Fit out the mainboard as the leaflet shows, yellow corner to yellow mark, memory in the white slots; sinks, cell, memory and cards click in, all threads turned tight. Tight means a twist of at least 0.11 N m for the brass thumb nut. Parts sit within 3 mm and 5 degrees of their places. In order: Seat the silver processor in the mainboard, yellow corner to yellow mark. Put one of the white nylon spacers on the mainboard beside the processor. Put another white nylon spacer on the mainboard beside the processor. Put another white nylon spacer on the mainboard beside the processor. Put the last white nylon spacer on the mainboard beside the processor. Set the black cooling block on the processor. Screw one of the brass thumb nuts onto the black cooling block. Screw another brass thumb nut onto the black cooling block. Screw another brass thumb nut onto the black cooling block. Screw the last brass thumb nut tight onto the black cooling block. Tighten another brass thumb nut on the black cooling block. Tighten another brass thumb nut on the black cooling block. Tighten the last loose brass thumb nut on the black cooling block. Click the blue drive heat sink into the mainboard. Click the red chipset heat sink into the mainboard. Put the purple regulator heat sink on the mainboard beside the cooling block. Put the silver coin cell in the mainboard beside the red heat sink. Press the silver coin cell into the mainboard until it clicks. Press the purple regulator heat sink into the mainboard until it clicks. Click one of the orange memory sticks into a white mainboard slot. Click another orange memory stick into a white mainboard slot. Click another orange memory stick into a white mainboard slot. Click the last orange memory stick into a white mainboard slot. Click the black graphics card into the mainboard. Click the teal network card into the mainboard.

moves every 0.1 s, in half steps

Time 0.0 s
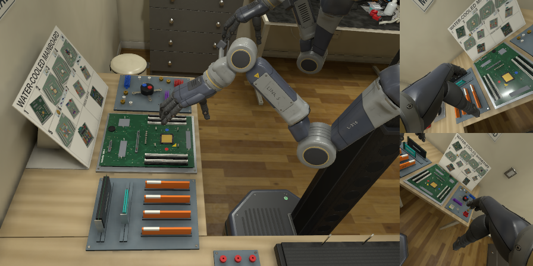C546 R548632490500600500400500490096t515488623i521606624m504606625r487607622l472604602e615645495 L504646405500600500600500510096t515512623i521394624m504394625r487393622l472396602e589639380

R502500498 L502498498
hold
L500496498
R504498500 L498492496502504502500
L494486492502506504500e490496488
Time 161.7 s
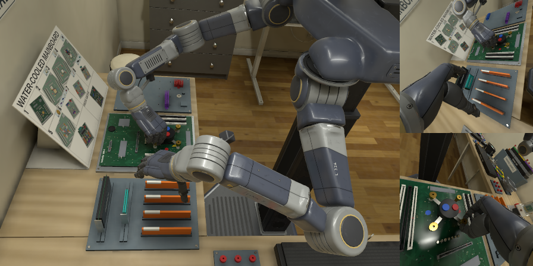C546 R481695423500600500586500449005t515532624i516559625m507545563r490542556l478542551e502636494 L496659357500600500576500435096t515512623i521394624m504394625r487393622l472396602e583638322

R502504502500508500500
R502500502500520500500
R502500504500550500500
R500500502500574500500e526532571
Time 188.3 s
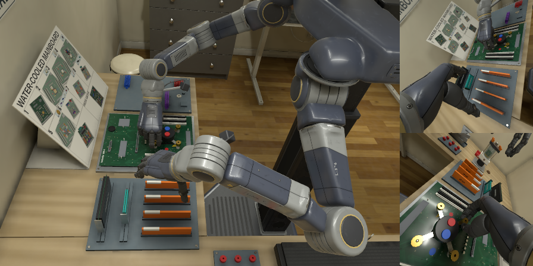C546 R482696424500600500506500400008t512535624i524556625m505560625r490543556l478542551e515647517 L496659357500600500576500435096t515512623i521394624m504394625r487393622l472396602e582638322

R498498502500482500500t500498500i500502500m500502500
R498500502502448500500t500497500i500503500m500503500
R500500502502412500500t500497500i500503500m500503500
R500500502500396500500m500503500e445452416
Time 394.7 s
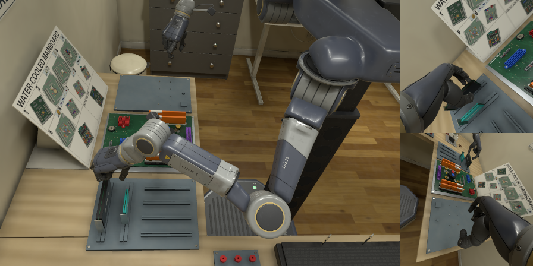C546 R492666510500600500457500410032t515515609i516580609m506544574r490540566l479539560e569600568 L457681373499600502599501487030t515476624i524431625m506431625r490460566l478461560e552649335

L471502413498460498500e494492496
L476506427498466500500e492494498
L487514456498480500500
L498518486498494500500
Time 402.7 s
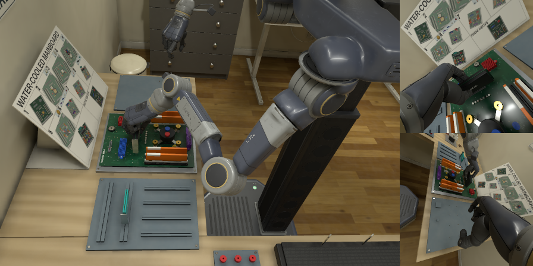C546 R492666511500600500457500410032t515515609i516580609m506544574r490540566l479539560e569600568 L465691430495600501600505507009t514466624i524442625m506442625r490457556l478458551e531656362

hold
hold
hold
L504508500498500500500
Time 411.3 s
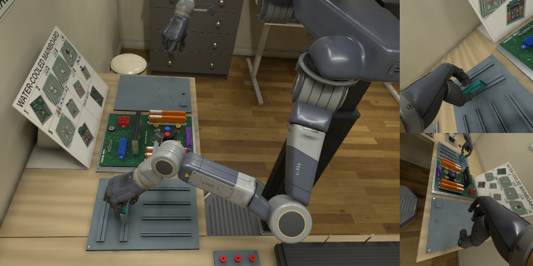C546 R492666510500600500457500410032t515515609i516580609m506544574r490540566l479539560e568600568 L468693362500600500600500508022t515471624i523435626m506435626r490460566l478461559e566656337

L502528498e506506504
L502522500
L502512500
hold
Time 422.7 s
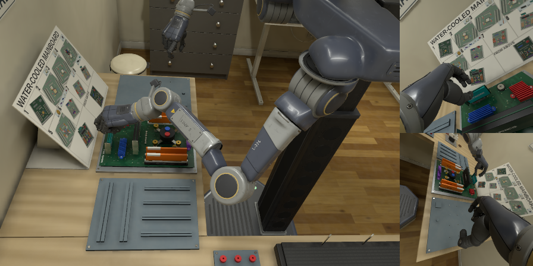C546 R492666511500600500457500410032t515515609i516580609m506544574r490540566l479539560e569600568 L445683421465594506594534507017t515469624i524437625m506437625r490460566l478460559e537658358

hold
L502486500t500508500i500492500m500492500
L504474496t500517500i500483500m500483500
L515462482498508496500t500515500i500485500
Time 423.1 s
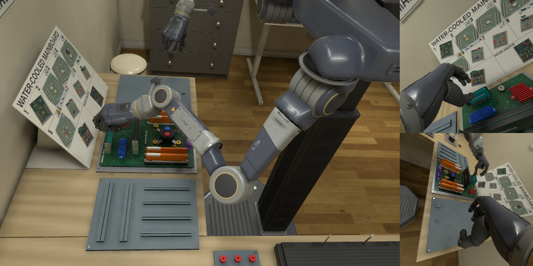C546 R492666511500600500457500410032t515515609i516580609m506544574r490540566l479539560e569600568 L445680421465594506594535507033t515477625i524429625m506429625r490460566l478460559e536657358

L531458461496516492500
L546460443494526488500e526476433
L560466430492532484500e538466419
L566468424491534482500e546458417
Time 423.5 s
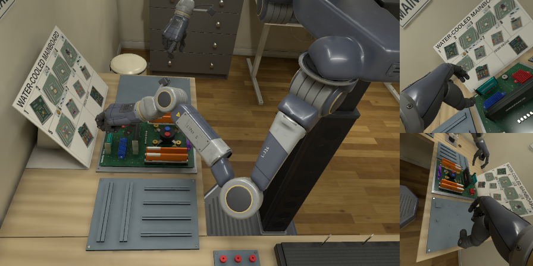C546 R492666510500600500457500410032t515515609i516580609m506544574r490540566l479539560e569600568 L455672410474596506596526489050t515486625i524421625m506420625r490460566l478460559e542652345

L566466424491536482500e548450421
L566466426491536482500e548444427
L564468426491536482500
L564468424489536482500
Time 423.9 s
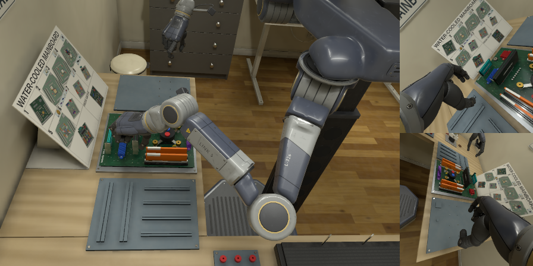C546 R492666510500600500457500410032t515515609i516580609m506544574r490540566l479539560e569600568 L469665393488599505592513462051t515486625i524421625m506420625r490460566l478460559e554641329

L562468426491536482500
L552474440494530484500
L537480459496520490500
L519488477498510494500
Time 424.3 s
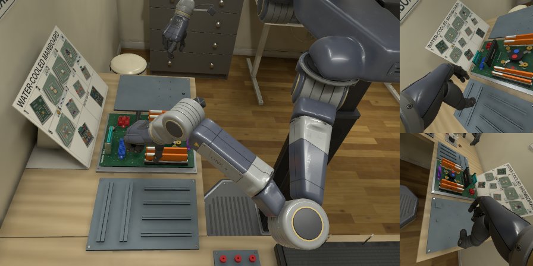C546 R492666510500600500457500410032t515515609i516580609m506544574r490540566l479539560e568600568 L481660380498600501582502443051t515486625i524421625m506420625r490460566l478460559e562634321

hold
hold
hold
L502500500
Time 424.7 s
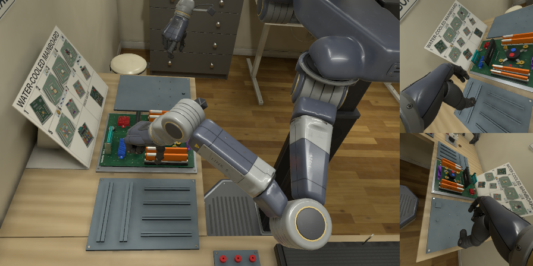C546 R492666510500600500457500410032t515515609i516580609m506544574r490540566l479539560e568600568 L481659379500600500581500441051t515486625i524421625m506420625r490460566l478460559e562633321

hold
hold
hold
hold
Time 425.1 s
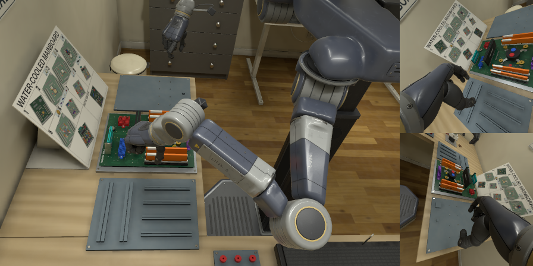C546 R492666510500600500457500410032t515515609i516580609m506544574r490540566l479539560e568600568 L481659379500600500581500442051t515486625i524421625m506420625r490460566l478460559e562633321

hold
hold
hold
hold
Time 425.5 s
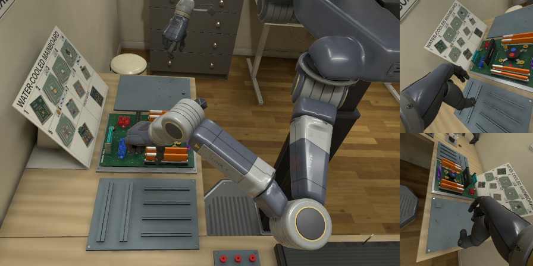C546 R492666510500600500457500410032t515515609i516580609m506544574r490540566l479539560e568600568 L481659379500600500581500442051t515486625i524421625m506420625r490460566l478460559e562633321

done
